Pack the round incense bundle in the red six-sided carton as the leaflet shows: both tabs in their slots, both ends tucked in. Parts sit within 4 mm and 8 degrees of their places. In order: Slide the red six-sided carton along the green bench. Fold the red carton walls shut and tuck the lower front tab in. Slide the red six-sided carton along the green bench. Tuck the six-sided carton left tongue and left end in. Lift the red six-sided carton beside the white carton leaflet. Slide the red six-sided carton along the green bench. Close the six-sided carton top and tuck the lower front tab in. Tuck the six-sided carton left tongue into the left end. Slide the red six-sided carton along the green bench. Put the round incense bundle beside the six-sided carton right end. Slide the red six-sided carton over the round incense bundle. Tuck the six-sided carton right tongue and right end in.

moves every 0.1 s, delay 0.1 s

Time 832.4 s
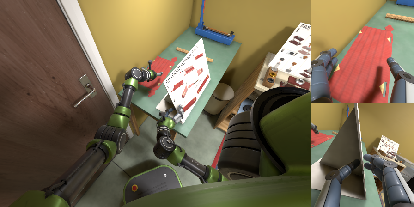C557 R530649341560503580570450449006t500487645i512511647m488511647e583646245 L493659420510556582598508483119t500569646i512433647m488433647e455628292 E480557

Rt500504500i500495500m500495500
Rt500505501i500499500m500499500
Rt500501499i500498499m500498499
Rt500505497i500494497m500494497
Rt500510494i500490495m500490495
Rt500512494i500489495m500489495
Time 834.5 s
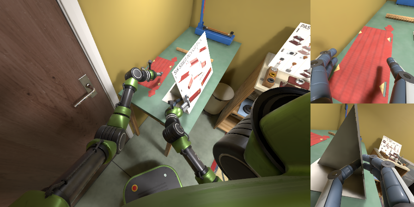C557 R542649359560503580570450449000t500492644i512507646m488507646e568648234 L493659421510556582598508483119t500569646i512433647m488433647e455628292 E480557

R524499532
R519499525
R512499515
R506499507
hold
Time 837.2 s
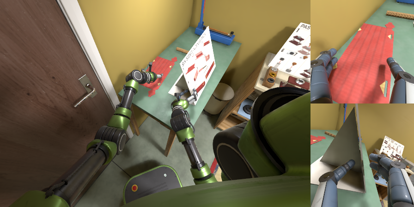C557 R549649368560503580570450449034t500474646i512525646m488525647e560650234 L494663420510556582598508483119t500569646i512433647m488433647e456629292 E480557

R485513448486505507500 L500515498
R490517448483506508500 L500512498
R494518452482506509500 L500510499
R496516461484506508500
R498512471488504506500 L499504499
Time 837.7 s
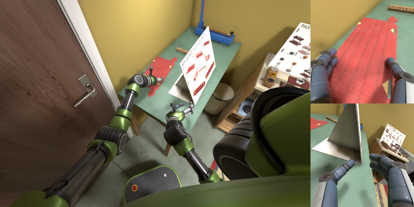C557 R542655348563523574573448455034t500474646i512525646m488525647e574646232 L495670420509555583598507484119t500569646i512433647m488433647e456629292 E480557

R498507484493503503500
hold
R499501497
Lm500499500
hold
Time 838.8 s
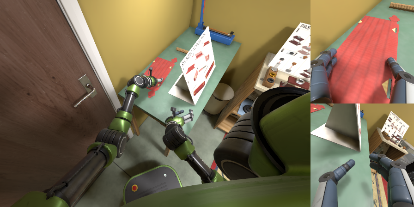C557 R542659341564534568573447458034t500474646i512525646m488525647e578645234 L494670416507559581599506486120t500569645i512433647m488431647e456631290 E480557

L493504453485491502500m500501500
L493504452485490502500
L492504452485490501500
L492504451488490501500
L492504451492491501500t500498501
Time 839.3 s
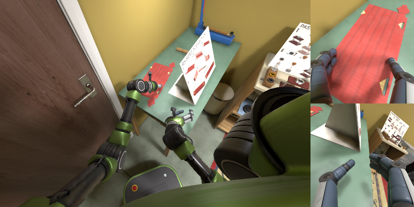C557 R542659341564534568573447458034t500474646i512525646m488525647e578645234 L491670398498573569600505498121t500570645i512433647m488431646e455640278 E480557

L493505450495491501500m500502501
L492505450497492501500
L492505451496492501500t500497501
L492505452494492500500
L493505458493493500500m500503501
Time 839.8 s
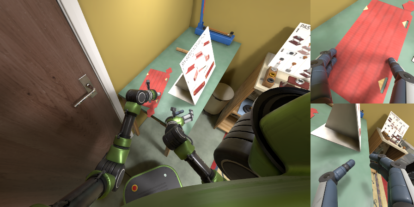C557 R542659341564534568573447458034t500474646i512525646m488525647e578645234 L489670379490576564599505509121t500570645i512433647m488431646e454648263 E480557

L494505466493495500500t500497501
L496505477495497500500t500496501
hold
Lm500504501
hold
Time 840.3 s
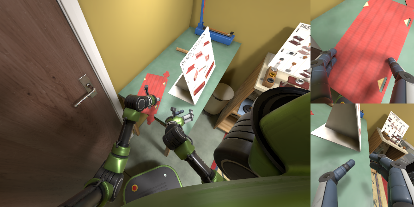C557 R542659341564534568573447458034t500474646i512525646m488525647e578645234 L487670369488580559599505514121t500570645i512433647m488431646e452651256 E480557

Lt500496501
Lm500505501
hold
Lt500495502
R500499499 L499504497m500505502
R500495500e500495499 L499500497m500506502e500496499
R500488500e500488499 L499494497e500489499
R499479499e500480500 L499484497e500480499
R499472499e500475500 L499473498m500501500e500474501
R499465499e499473501 L500465499t500502499m500497499e501471502
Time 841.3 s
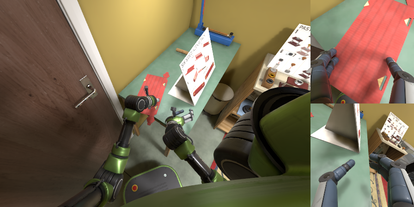C557 R542659341564534568573447458034t500474646i512525646m488525647e578645234 L487671368487581558599505514114t500566647i512433647m488436648e452651255 E480557

R500466499e499472500 L500466499t500503499m500496499e501471502
R500469499e500472500 L500469499t500503499e501471501
R500470499e500472499 L499470499e500472501
R500471499e500472500 L499471499e500472500
R500472498e500472500 L499472499e500472500
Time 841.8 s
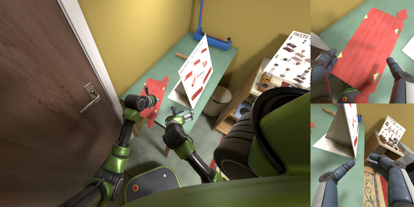C557 R542657341564534568573447458034t500474646i512525646m488525647e577645234 L487670368487581558599506514118t500568646i512433647m488433647e452651255 E480557

R500472498e500472500 L500472498e500472500
R499473498e500472500 L500472498e500472500
R499472499e500472500 L500472498e500472500
R499473499e500472499 L500473499e500472500
R500476499e500472499 L500476499e500472499
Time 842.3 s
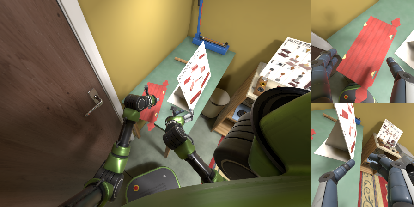C557 R542657341564534568573447458034t500474646i512525646m488525647e578645234 L487670368487581558599506514119t500568646i512433647m488433647e452651255 E480557

R500482499e501475498 L500482499e500477499
hold
hold
hold
L499498499
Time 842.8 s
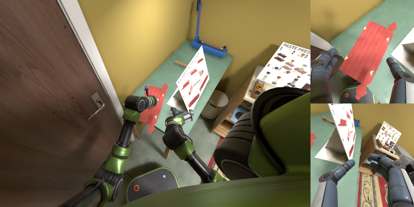C557 R542659341564534568573447458034t500474646i512525646m488525647e578645234 L487672368487581558599506514119t500568646i512433647m488433647e452651255 E480557

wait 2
Lt500502500i500502500m500502500
Lt500511497i500512502m500511502
Lt500518493i500520504m500520504
Lt500522489i500520503m500520503
Lt500519489i500517501m500517501
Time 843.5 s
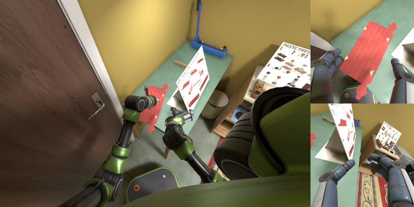C557 R542659341564534568573447458034t500474646i512525646m488525647e578645234 L487672368487581558599506514119t500582641i512446649m488446650e452651255 E480557

Lt500515489i500512499m500511499
Lt500512491i500509499m500508499
Li500507498m500507498
Li500506498m500507498
Lm500506498
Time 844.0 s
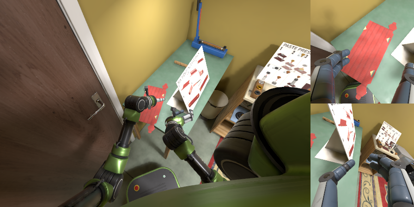C557 R542659341564534568573447458034t500474646i512525646m488525647e578645234 L487672368487581558599506514123t500603627i512464648m488463648e452651255 E480557

Li500502499
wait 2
L496506494501497502500
L492516487503495505500
L484530475506491510500
L477539464509488514500
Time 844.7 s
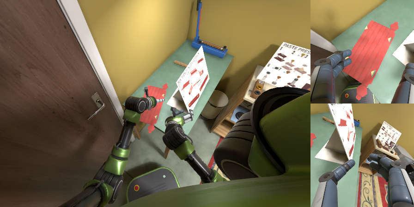C557 R542659341564534568573447458034t500474646i512525646m488525647e578645233 L486673367484580558598507517119t500604627i512467647m488467647e452652253 E480557

L471542453514488518500
R498500499 L468538445518490521500
R493507502498500502500 L469529438522496523500
R484518507495501504500 L473519436524501523500
R471534514491502508500 L482509443522506519500
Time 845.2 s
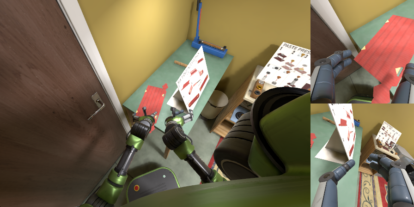C557 R541659341564535568574447458034t500474646i512525646m488525647e577645234 L474689349457560567590526534119t500604627i512467647m488467647e444656228 E480557

R458547521487504511500 L490503456518507514500
R447554525484505513500 L495500473511506508500
R440555527482505514500
R435551526480506514500
R431546524479506514500
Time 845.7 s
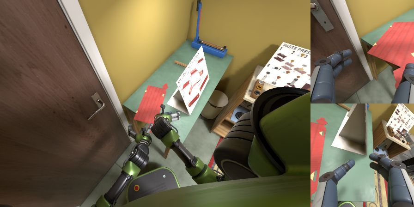C557 R525678349561555557579451463034t500474646i512525646m488525647e563653249 L469690333454535581587535535119t500604627i512467647m488467647e432654211 E480557

R426539522478507514500
R422531519476508514500
R418521516475508514500
R415510513473509513500
R415497509472509512500
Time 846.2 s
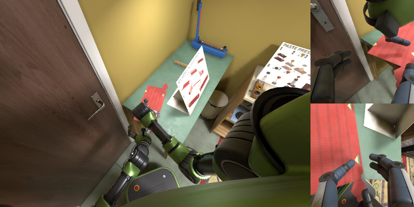C557 R494695357554579529584455469034t500474646i512525646m488525647e539655274 L469690332454535582587535535119t500604627i512467647m488467647e432653210 E480557

R418486505472509511500
R433481500477508509500 L501499499
R451480498482506506500
R472486497489504504500
hold
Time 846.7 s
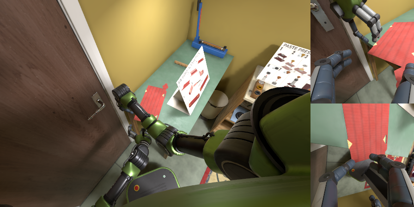C557 R464692358544590493586456474034t500474646i512525646m488525647e515644297 L470690332454535582587535535119t500604627i512467647m488467647e432653210 E480557

hold
hold
hold
hold
hold
hold
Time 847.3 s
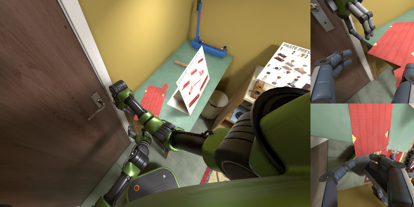C557 R460690358542590488586456475034t500474646i512525646m488525647e513642300 L470690332454535582587535535119t500604627i512467647m488467647e432653210 E480557

R502500500 L501500500
hold
hold
L501500499
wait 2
R502505499500500499500 L503503509
R503513499499500497500 L506507519
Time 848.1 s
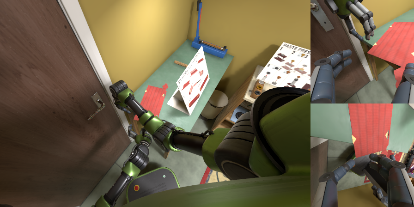C557 R460690358542590488586456475034t500474646i512525646m488525647e513642300 L470691332454535582587535535119t500604627i512467647m488467647e432653210 E480557

R505525499499500495500 L510513531
R507533500498500493500 L512518535
R508532499498500494500 L510520527
R507525498499500496500 L505519514
R506517498500500497500 L502518504
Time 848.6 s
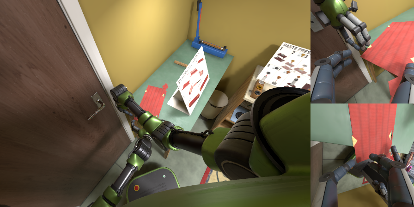C557 R462700358548586486583450476034t500474646i512525646m488525647e511641301 L473696343453534581587535535119t500604627i512467647m488467647e439655219 E480557

R505512497 L501516499
R504508498 L500516498
R503506499 L499516498
L499515499t500501499
R502502501499500500500 L499513499497499506500
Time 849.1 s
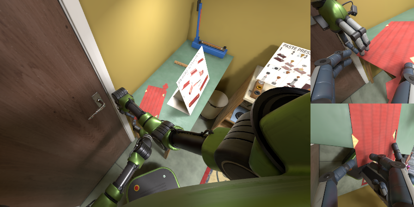C557 R464705358551585486582447476034t500474646i512525646m488525647e512641302 L474700346456534583589530535117t500601629i512467647m488467647e440656222 E480557

hold
hold
L498511499
Lt500503497
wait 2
Lt500502499
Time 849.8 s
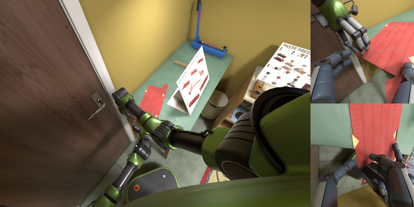C557 R464706358551585485582447476034t500474646i512525646m488525647e512641302 L474701346457535583590527535116t500600629i512467647m488467647e440656221 E480557

Lt500500501
R502500501 Lt500498502
Lt500499501
Lt500502498
R502500501 Lt500506495
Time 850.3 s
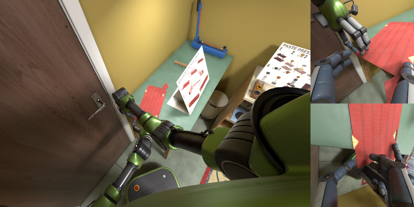C557 R464706359551585485582447476034t500474646i512525646m488525647e511641302 L474701345457535583590527535115t500599631i512467647m488467647e440656221 E480557

Lt500509491
Lt500511489
hold
R504500500
R508502499
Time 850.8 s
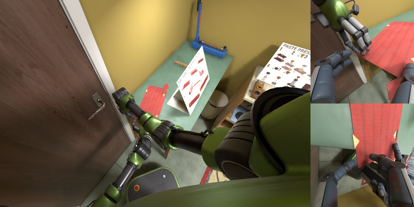C557 R465706359551585485581447476034t500474646i512525646m488525647e512641302 L474701346456535583589527536119t500604626i512467647m488467647e441656221 E480557

R511503497
R513504496 Lt500501499
R511499498 Lt500496504
R508492500 Lt500492509
R505485502 Lt500488512
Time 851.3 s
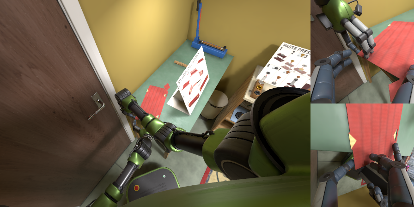C557 R468707357551585485582447476034t500474646i512525646m488525647e514643300 L474701346456535583589527536123t500608623i512467647m488467647e440656222 E480557

R503481503 Lt500486513
R504483507501500501500 Lt500485513
R505490513501500504500 Lt500487511
R507496518502500506500t500501499 Lt500493506
R509499521502500508500 Lt500499500
